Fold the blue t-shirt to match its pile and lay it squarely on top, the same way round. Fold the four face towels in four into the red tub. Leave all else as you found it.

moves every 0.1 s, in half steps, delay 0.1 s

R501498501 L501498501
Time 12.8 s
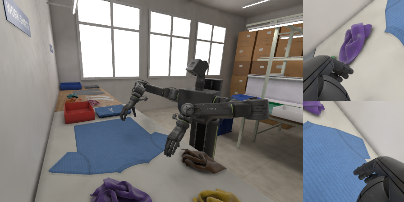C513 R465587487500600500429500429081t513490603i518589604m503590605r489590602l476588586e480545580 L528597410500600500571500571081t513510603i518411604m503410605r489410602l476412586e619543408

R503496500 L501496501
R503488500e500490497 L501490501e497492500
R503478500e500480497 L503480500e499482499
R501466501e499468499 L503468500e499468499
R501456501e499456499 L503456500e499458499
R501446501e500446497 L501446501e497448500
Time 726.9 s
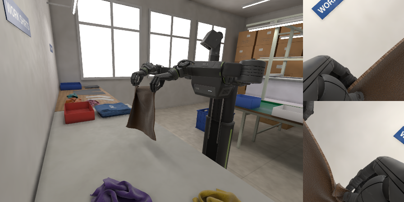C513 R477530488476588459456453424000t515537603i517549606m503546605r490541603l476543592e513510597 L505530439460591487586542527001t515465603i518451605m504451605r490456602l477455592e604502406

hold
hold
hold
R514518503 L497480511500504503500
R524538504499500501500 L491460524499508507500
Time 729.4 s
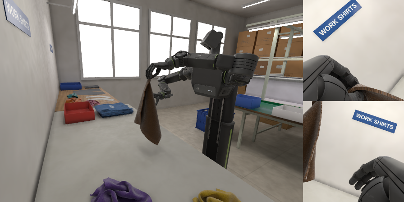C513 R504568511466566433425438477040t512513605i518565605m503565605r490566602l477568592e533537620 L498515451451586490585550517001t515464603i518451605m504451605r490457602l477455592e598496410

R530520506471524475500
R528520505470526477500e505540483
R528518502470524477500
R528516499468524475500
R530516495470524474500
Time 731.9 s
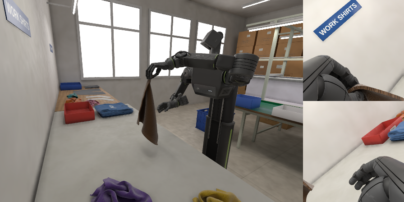C513 R521575501452534419414500551040t512513605i518565605m503565605r490566602l477568592e561580597 L498515450451586490585550517001t515464603i518451605m504451605r490457602l477455592e598496410

hold
hold
hold
hold
hold
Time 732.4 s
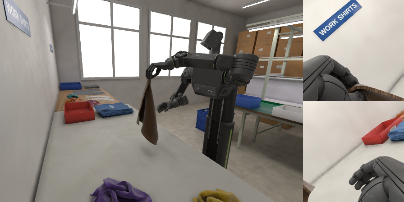C513 R521575501452534419414500551040t512513605i518565605m503565605r490566602l477568592e561580597 L498515450451586490585550517001t515464603i518451605m504451605r490457602l477455592e598496410

hold
hold
hold
hold
hold
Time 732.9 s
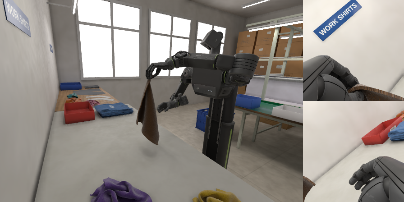C513 R521575501452534419414500551040t512513605i518565605m503565605r490566602l477568592e561580597 L498515450451586490585550517001t515464603i518451605m504451605r490457602l477455592e598496410

hold
hold
hold
hold
hold
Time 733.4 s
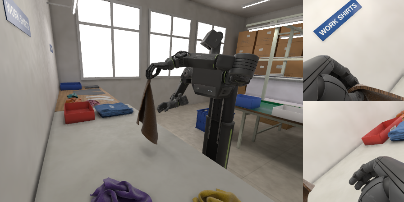C513 R521575501452534419414500551040t512513605i518565605m503565605r490566602l477568592e561580597 L498515450451586490585550517001t515464603i518451605m504451605r490457602l477455592e598496410

hold
hold
hold
hold
hold
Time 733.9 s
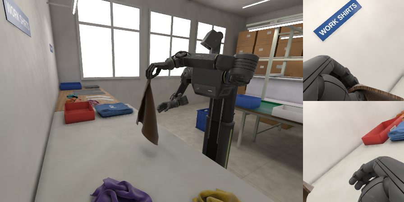C513 R521575501452534419414500551040t512513605i518565605m503565605r490566602l477568592e561580597 L498515450451586490585550517001t515464603i518451605m504451605r490457602l477455592e598496410

hold
hold
hold
hold
hold
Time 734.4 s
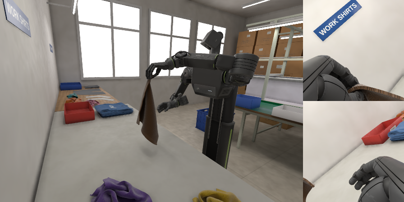C513 R521575501452534419414500551040t512513605i518565605m503565605r490566602l477568592e561580597 L498515450451586490585550517001t515464603i518451605m504451605r490457602l477455592e598496410

hold
hold
hold
hold
hold
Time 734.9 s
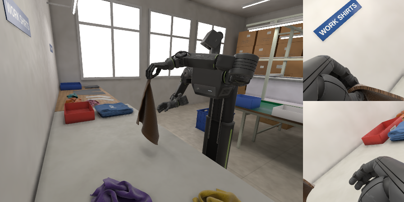C513 R521575501452534419414500551040t512513605i518565605m503565605r490566602l477568592e561580597 L498515450451586490585550517001t515464603i518451605m504451605r490457602l477455592e598496410

hold
hold
hold
hold
hold
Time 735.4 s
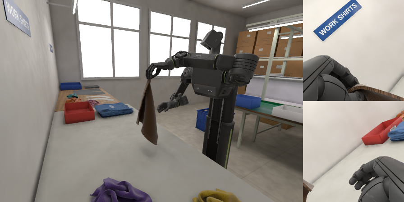C513 R521575501452534419414500551040t512513605i518565605m503565605r490566602l477568592e561580597 L498515450451586490585550517001t515464603i518451605m504451605r490457602l477455592e598496410

hold
hold
hold
hold
hold
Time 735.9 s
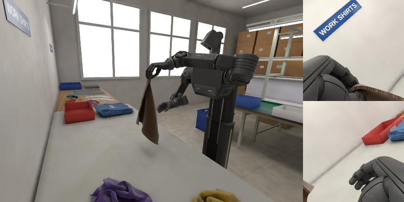C513 R521575501452534419414500551040t512513605i518565605m503565605r490566602l477568592e561580597 L498515450451586490585550517001t515464603i518451605m504451605r490457602l477455592e598496410

hold
hold
hold
hold
hold
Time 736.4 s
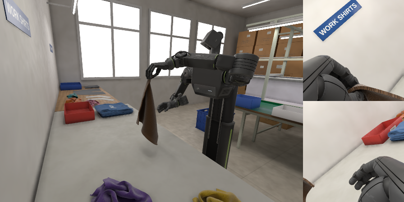C513 R521575501452534419414500551040t512513605i518565605m503565605r490566602l477568592e561580597 L498515450451586490585550517001t515464603i518451605m504451605r490457602l477455592e598496410

hold
hold
hold
hold
hold
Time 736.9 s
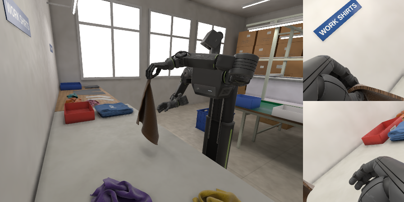C513 R521575501452534419414500551040t512513605i518565605m503565605r490566602l477568592e561580597 L498515450451586490585550517001t515464603i518451605m504451605r490457602l477455592e598496410

hold
hold
hold
hold
hold
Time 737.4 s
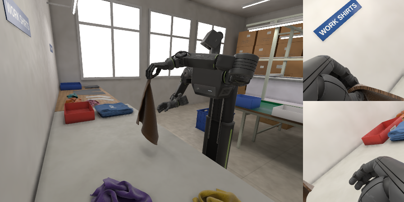C513 R521575501452534419414500551040t512513605i518565605m503565605r490566602l477568592e561580597 L498515450451586490585550517001t515464603i518451605m504451605r490457602l477455592e598496410

hold
hold
hold
hold
hold
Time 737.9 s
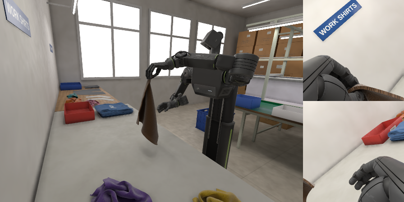C513 R521575501452534419414500551040t512513605i518565605m503565605r490566602l477568592e561580597 L498515450451586490585550517001t515464603i518451605m504451605r490457602l477455592e598496410

hold
R491482492500502500500e502508480
R478468482e508518463
R470458474500504500500e510524446
R467458468500504500500e510524438
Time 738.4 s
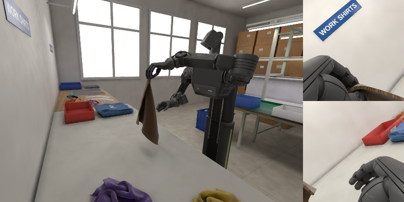C513 R518572499451534420414500552040t512513605i518565605m503565605r490566602l477568592e561582593 L498515451451586490585550517001t515464603i518451605m504451605r490457602l477455592e598496410

R468462467500506500500e513524432
R467466465499506501500e518522429
R467474465499506501500e521520429
R465480464e524518429
R465486464500504500500e524516429
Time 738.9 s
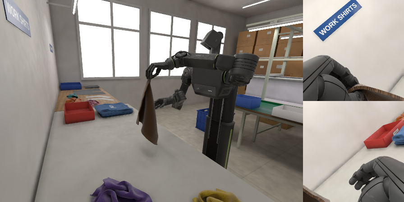C513 R511565492448534421416500555040t512513605i518565605m503565605r490566602l477568592e565587579 L498515450451586490585550517001t515464603i518451605m504451605r490457602l477455592e598496410

R464490463500506500500e523512427
R465496461e510506435
R464502460500506500500e496500444
R464510457
R462516456500504500500
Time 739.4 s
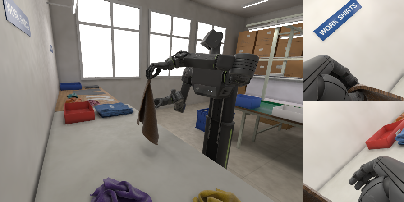C513 R503565483446534423418500558040t512513605i518565605m503565605r490566602l477568592e567588566 L498515450451586490585550517001t515464603i518451605m504451605r490457602l477455592e598496410

R462522453500504500500
R465526455
R475520468
hold
hold
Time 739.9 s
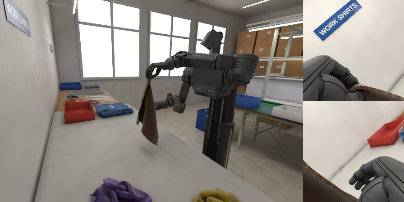C513 R497570475444534424419500559040t512513605i518565605m503565605r490566602l477568592e564587559 L498515450451586490585550517001t515464603i518451605m504451605r490457602l477455592e598496410

R501500501
hold
hold
hold
hold
hold
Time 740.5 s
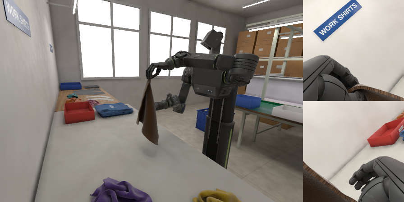C513 R497570475444534424419500559040t512513605i518565605m503565605r490566602l477568592e564587558 L498515450451586490585550517001t515464603i518451605m504451605r490457602l477455592e598496410

hold
hold
hold
hold
hold
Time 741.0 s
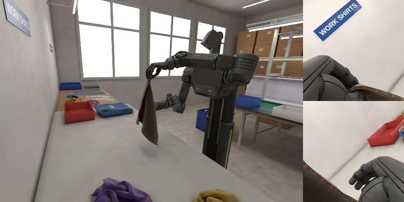C513 R497570475444534424419500559040t512513605i518565605m503565605r490566602l477568592e564587558 L498515450451586490585550517001t515464603i518451605m504451605r490457602l477455592e598496410

hold
hold
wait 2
Rt500502500m500499500r500499500l500501500
Rt501504500i500499500r500498500l500497500
R503498500t501510499i500496500m500498500r500495500l500495500
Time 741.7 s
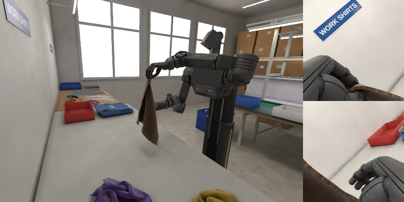C513 R497570475444534424419500559038t512514605i518565605m503565605r490565602l477568592e564587558 L498515450451586490585550517001t515464603i518451605m504451605r490457602l477455592e598496410

Rt500504500m500496500r500496500l500497500
R504498498t500505499m500498500r500495500l500495500
Rt499500500m500498500r500498500l500500499
R506498500t500503500i500495500m500495500r500495500l500496500
Rl500496500
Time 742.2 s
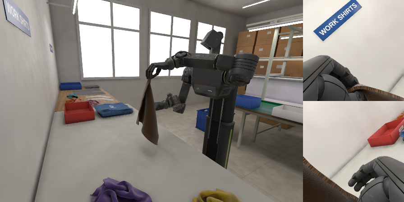C513 R497570475444534424419500559026t513521604i518559605m503560605r490558602l477562592e564587558 L498515450451586490585550517001t515464603i518451605m504451605r490457602l477455592e598496410

R506500500t500503500i500495500m500495500r500495500l500495500
Rt500503500i500495500m500495500r500496500l500495500
R504500498t500501500i500499500m500499500r500496500l500495500
Rt501508498i500496499m500498499r500496500l500495500
R506498500t500503500i500496500m500496500r500496500l500496500
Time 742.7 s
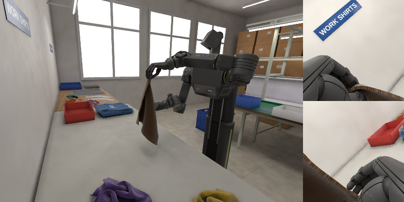C513 R498570474444534424419500559015t513526604i518554605m503555605r490552602l477554592e565587558 L498515450451586490585550517001t515464603i518451605m504451605r490457602l477455592e598496410

R506498500t500503500r500496500l500496500
R506498500i500497500m500496500r500495500l500494500
Rt499502501i500495500m500495500r500495500l500494500
R504498498t500503500m500495500r500494500l500494500
Rt500504500i500496500m500495500r500494500l500494500
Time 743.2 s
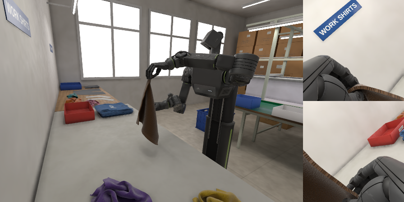C513 R498570474444534424419500559007t513529605i518548605m503548605r489545602l476547592e565587557 L498515450451586490585550517001t515464603i518451605m504451605r490457602l477455592e598496410

Rt500505500i500495500m500495500r500494500l500494500
Ri500495500m500495500r500495500l501495500
Rt500505500i500495500m500495500
Rt500507500i500493499m500494500
Rt500508499i500493498
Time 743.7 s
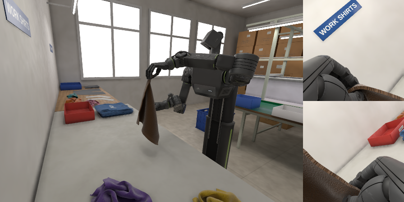C513 R498570474444534424419500559000t512530606i518544606m503542607r489539603l477540592e565587557 L498515450451586490585550517001t515464603i518451605m504451605r490457602l477455592e598496410

Rt500509497i499494498m500497498
Rt502518493i498490496m501494496
Rt503526489i498486494m501492495
Rt503528489i498486494
hold
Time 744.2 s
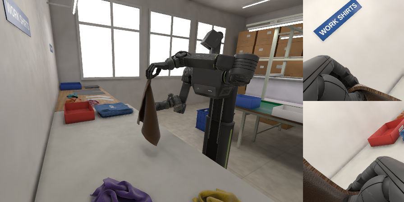C513 R498570474444534424419500559000t512531606i517542605m504541606r489539603l477540592e565587557 L498515450451586490585550517001t515464603i518451605m504451605r490457602l477455592e598496410

hold
hold
Ri495489495m501491496
hold
hold
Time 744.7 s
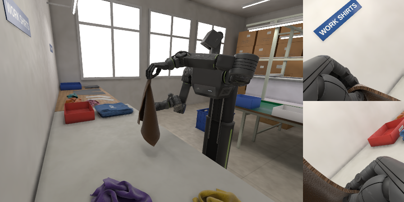C513 R498570474444534424419500559000t513532606i522540605m505542607r489539603l477540592e565587557 L498515450451586490585550517001t515464603i518451605m504451605r490457602l477455592e598496410

hold
hold
hold
hold
hold
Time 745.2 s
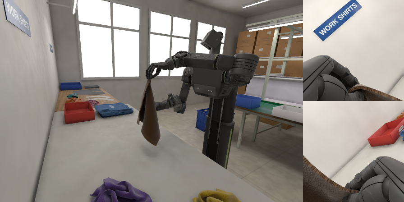C513 R498570474444534424419500559000t513532606i522540605m506542607r489539603l477540592e565587557 L498515450451586490585550517001t515464603i518451605m504451605r490457602l477455592e598496410

hold
hold
hold
hold
hold
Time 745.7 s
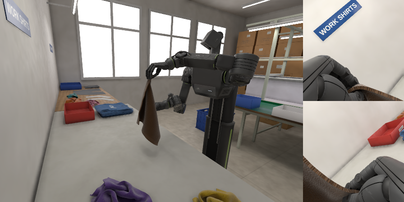C513 R498570474444534424419500559000t513532606i522540605m506542607r489539603l477540592e565587557 L498515450451586490585550517001t515464603i518451605m504451605r490457602l477455592e598496410

hold
hold
hold
hold
hold
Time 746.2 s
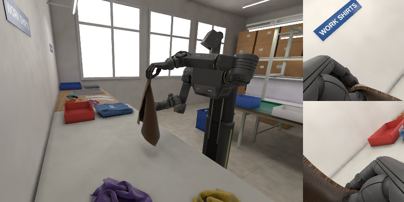C513 R498570474444534424419500559000t513532606i522540605m506542607r489539603l477540592e565587557 L498515450451586490585550517001t515464603i518451605m504451605r490457602l477455592e598496410

hold
hold
hold
hold
hold
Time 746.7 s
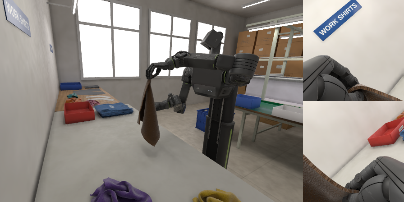C513 R498570474444534424419500559000t513532606i522540605m506542607r489539603l477540592e565587557 L498515450451586490585550517001t515464603i518451605m504451605r490457602l477455592e598496410

hold
hold
hold
hold
hold
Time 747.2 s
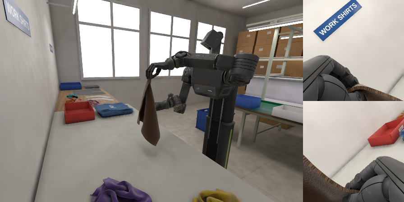C513 R498570474444534424419500559000t513532606i522540605m506542607r489539603l477540592e565587557 L498515450451586490585550517001t515464603i518451605m504451605r490457602l477455592e598496410

hold
hold
hold
hold
hold
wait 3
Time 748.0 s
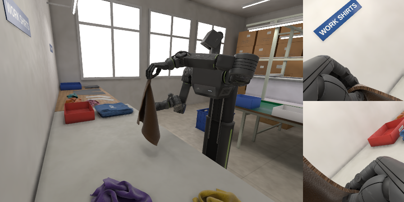C513 R498570474444534424419500559000t513532606i522540605m506542607r489539603l477540592e565587557 L498515450451586490585550517001t515464603i518451605m504451605r490457602l477455592e598496410

hold
hold
hold
hold
hold
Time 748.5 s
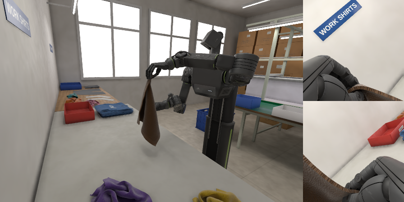C513 R498570474444534424419500559000t513532606i522540605m506542607r489539603l477540592e565587557 L498515450451586490585550517001t515464603i518451605m504451605r490457602l477455592e598496410

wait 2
R499496507504498501500 L504500498
R495494511510494504500e476496516 L506502494499498499500
R488490516517490505500 L508506489500496497500
R485488516520486505500 L508508489
R483486517523484505500 L508510486500496497500
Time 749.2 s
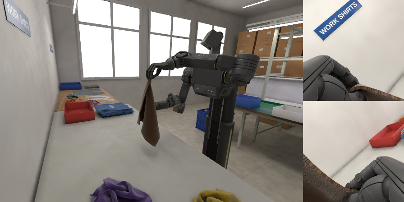C513 R497569475446538425417495556000t513532606i522540605m506542607r489539603l477540592e561586560 L499516449451587489585550518001t515464603i518451605m504451605r490457602l477455592e599497410

R483486517523484505500 L508510486500496497500
R483484520524484507500 L510510484500496497500
R482482519526482508500e469490523 L512512484503494497500
R481482520528480508500e478492517 L512514484
R481478520528480508500e485494510 L512516484501494496500
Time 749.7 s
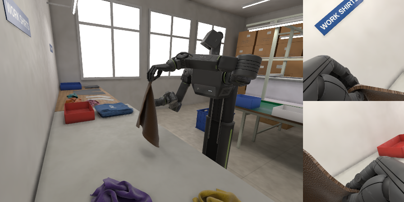C513 R494566478453549426412482544000t513532606i522540605m506542607r489539603l477540592e555584565 L501518445453588489585548521001t515464603i518451605m504451605r490457602l477455592e601498408

R482478519530480506500e485494507 L511518483
R481476517530480509500e472488512 L511518483500494497500
R478476517533480509500t502526488 L511520483500494497500
R478474517533478509500 L510520484501494496500
R478472517533478509500 L511522486501494496500e507504496
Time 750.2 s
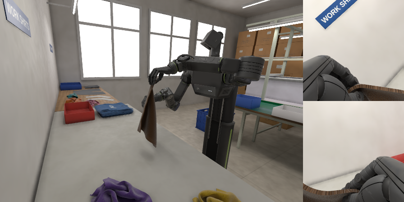C513 R489562482461563433408468524000t513532606i522540605m506542607r489539603l477540592e549582568 L503523441456589487585546525001t515465603i518451605m504451605r490457602l477455592e603500407

R481472517533478509500 L511522486501494496500e507504496
R482472516533478509500 L511522486500494497500e507504496
R481470515534478508500 L511524486501494496500
R479468513534476508500 L510526487501494496500
R480468512534478508500 L510526487501494496500
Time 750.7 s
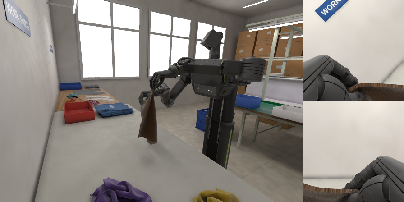C513 R485558485466574443408460503000t513532606i522540605m506542607r489539603l477540592e537574573 L504527438459590487585543529001t515465603i518451605m504451605r490457602l477455592e605501406

R482468510533478509500e440448520 L510526490500494497500
R483468509531478508500e442446520 L510526490500494497500
R483470509531478508500e448446517 L510526493500494497500
R485470510530480506500e455450509 L508526491503494497500
R486470509528480508500 L507526493503494497500
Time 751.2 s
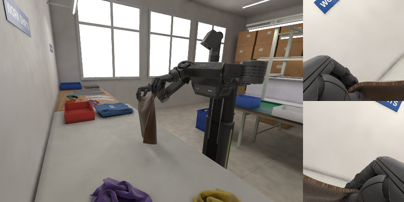C513 R481552487469585456412457479000t513532606i522540605m506542607r489539603l477540592e526563576 L506533436462591485585541533001t515465603i518451605m504451605r490457602l477455592e605503406

R486470506528480508500 L507526493500494497500
R487470505527482507500e463448504 L507524496500494497500
R489472503524482507500e461440509 L507524496
R492474503524484507500e461434512 L506522497501496499500
R492476503521484507500e463434512 L506522497501496499500
